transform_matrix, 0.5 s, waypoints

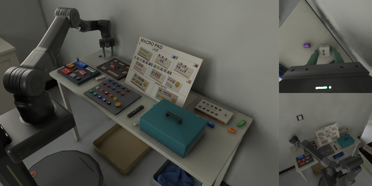R 741 303 25, 0 0 -100, 83 -56 0, 48. Base. Camera -122 -829 759, 57 54 -62, 68 -73 -1
matrix: 0.560 0.829 -0.001 0.741 0.829 -0.560 -0.002 0.303 -0.003 0.000 -1.000 0.025; gripper: 0.048
base: 0.000 0.000 0.000

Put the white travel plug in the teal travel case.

matrix: 0.560 0.829 -0.003 0.741 0.829 -0.560 -0.004 0.303 -0.005 0.000 -1.000 0.024; gripper: 0.008
